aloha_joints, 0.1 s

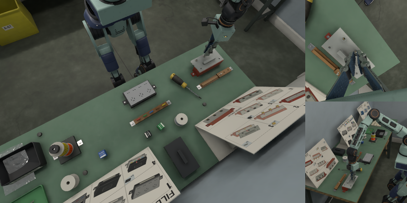R joints -5 56 47 101 -54 49 -166, 420 318 88, 0 -1 -100, -90 44 0, 8. Torso joints 373. Base. Camera 681 -218 701, -26 21 -94, 52 85 5
[-0.089, 0.973, 0.827, 1.760, -0.936, 0.861, -2.890, 0.06, 0.373, 0.000, 0.000, 0.000]

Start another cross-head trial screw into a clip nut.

[-0.095, 0.982, 0.818, 1.759, -0.944, 0.852, -2.884, 0.00, 0.373, 0.000, 0.000, 0.000]
